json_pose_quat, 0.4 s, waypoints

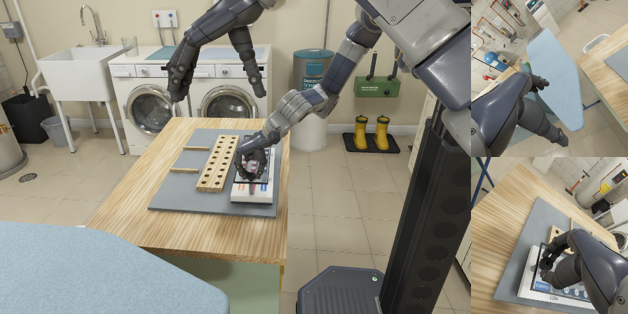R 415 44 112, -1 1 -100, 98 -18 -1, 19, tips 13 28 124, 25 63 125, 6 62 125, -10 43 56, -22 42 51. L 419 362 471, 0 0 -100, -100 0 0, 96, tips 15 12 123, 21 -106 124, 4 -106 125, -13 -107 122, -28 -104 102. Base. Camera 321 817 627, 15 -85 -50, -99 -15 -5
{"right": {"position": [0.415, 0.044, 0.112], "rotation": [0.006, -0.768, -0.640, -0.001], "gripper": 0.019, "thumb": [0.013, 0.028, 0.124], "index": [0.025, 0.063, 0.125], "middle": [0.006, 0.062, 0.125], "ring": [-0.010, 0.043, 0.056], "little": [-0.022, 0.042, 0.051]}, "left": {"position": [0.419, 0.362, 0.471], "rotation": [0.001, 0.707, -0.707, -0.001], "gripper": 0.096, "thumb": [0.015, 0.012, 0.123], "index": [0.021, -0.106, 0.124], "middle": [0.004, -0.106, 0.125], "ring": [-0.013, -0.107, 0.122], "little": [-0.028, -0.104, 0.102]}, "base": [0.000, 0.000, 0.000]}

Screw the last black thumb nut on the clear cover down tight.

{"right": {"position": [0.416, 0.045, 0.112], "rotation": [0.000, -0.841, -0.542, 0.000], "gripper": 0.005, "thumb": [0.019, 0.049, 0.118], "index": [0.023, 0.052, 0.121], "middle": [0.006, 0.054, 0.121], "little": [-0.022, 0.042, 0.050]}, "left": {"position": [0.420, 0.362, 0.471]}, "base": [0.000, 0.001, 0.000]}
